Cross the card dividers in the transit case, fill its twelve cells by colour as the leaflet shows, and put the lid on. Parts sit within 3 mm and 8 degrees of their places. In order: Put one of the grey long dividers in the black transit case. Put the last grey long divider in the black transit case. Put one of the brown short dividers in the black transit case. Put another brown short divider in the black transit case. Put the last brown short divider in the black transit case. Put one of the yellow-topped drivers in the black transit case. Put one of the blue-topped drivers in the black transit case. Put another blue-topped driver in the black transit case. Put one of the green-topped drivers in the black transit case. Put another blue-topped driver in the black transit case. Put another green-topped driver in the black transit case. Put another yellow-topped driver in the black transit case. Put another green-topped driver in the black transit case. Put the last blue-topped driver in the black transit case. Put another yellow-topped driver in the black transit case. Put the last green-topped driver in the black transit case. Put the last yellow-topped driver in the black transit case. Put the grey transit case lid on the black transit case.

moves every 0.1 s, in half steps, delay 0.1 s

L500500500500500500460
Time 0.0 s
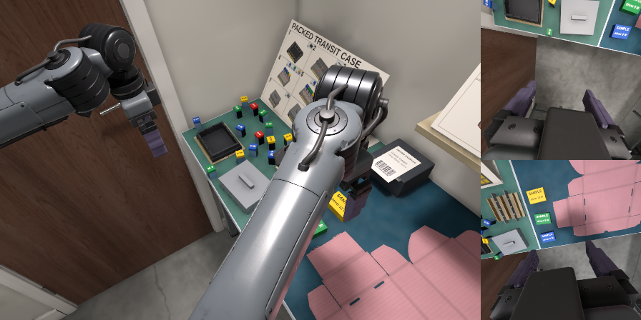C549 R527620328500600500548500412094e482569249 L439614367500600500548500412094e369566312

R501500494 L503506500500500500460
R503500485 L506514501500500500460
R508500471 L517522499
R511500456 L534526499
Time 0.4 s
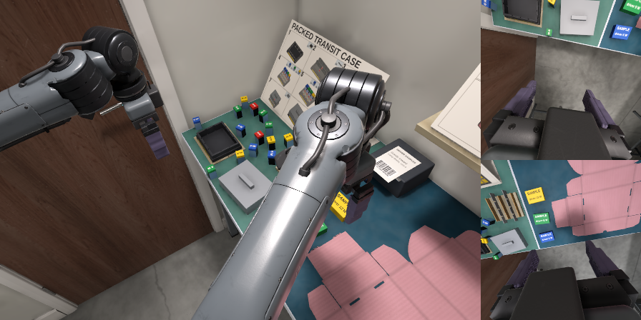C549 R528620325500600500548500412094e482570248 L440616367500600500548500413090e370566311

R515500441 L556528500500498500460
R518500425 L576528499500496500460
R520502416 L591526500500496500460
R522500412 L602520501500496500500
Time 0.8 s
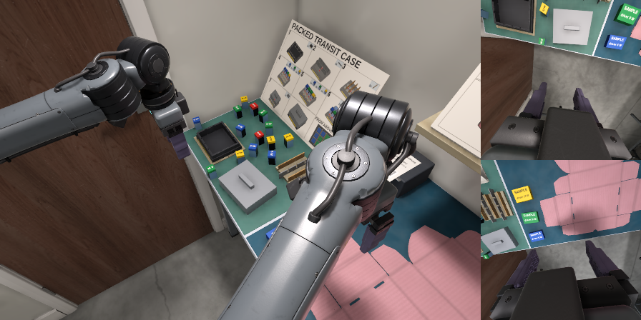C549 R531620311500600500548500412094e479573239 L454622367500600500550500413054e376570318

R521500413 L608516502
R522500417 L610516501500496497500
R519502424 L610516498
R515500438 L610516498500496500500
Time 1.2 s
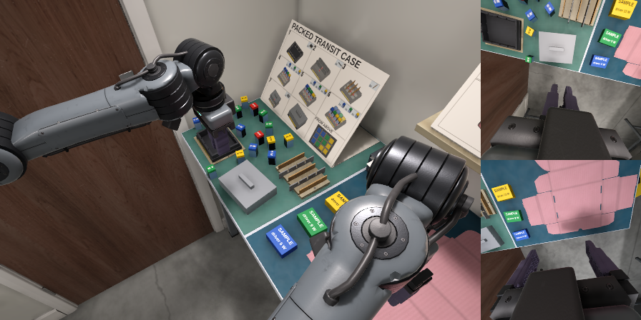C549 R536620292500600500548500412094e473575229 L477626367500600500553500415014e394575330

R510500454 L610516501500496500500
R507500469 L610516501499496498500
R505500484 L608516499
R502500493 L604514500502496499500
